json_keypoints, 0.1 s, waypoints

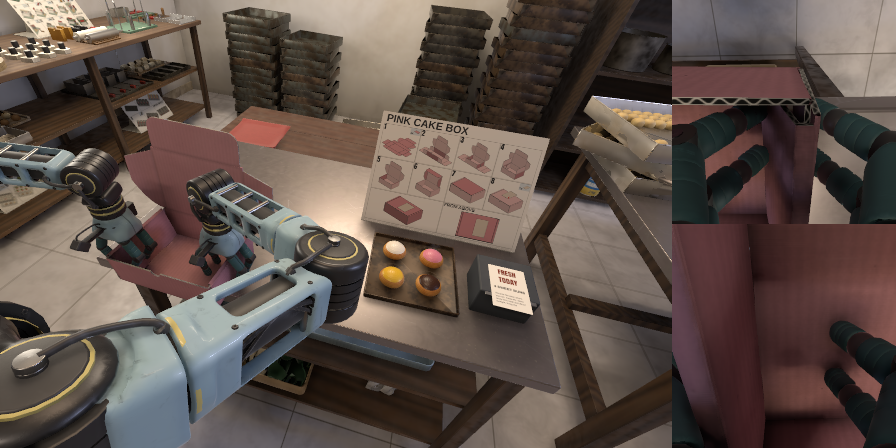R 461 -96 866, 0 2 -100, 3 100 2, 57, tips 19 -36 131, 19 37 131, -19 37 131, -19 -36 131. L 413 104 884, 0 0 -100, 2 100 0, 21, tips 19 19 130, 19 -18 129, -19 -18 129, -19 19 129. Base. Camera 44 -417 1447, 74 15 -66, 26 -96 8
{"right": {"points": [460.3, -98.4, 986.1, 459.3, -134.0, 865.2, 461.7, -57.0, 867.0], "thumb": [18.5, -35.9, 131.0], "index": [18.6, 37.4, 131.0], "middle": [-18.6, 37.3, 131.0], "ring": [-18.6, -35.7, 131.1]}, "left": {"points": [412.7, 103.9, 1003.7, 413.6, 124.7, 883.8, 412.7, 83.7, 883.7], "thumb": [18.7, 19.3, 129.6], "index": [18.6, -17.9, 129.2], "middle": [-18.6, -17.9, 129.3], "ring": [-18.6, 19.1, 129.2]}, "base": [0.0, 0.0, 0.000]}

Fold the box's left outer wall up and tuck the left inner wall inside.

{"right": {"points": [459.9, -98.3, 980.5, 458.8, -128.3, 860.2, 460.6, -65.9, 860.9], "thumb": [18.5, -35.3, 131.5], "index": [18.6, 30.5, 131.0], "middle": [-18.6, 41.0, 131.2], "ring": [-18.6, -35.0, 131.2]}, "left": {"points": [413.2, 109.8, 1005.0, 413.5, 120.0, 884.9, 412.9, 97.3, 885.2], "thumb": [18.7, 10.3, 127.4], "index": [18.6, -5.2, 125.0], "middle": [-18.6, -5.1, 125.2], "ring": [-18.6, 5.2, 125.2]}, "base": [-0.1, 0.0, 0.000]}
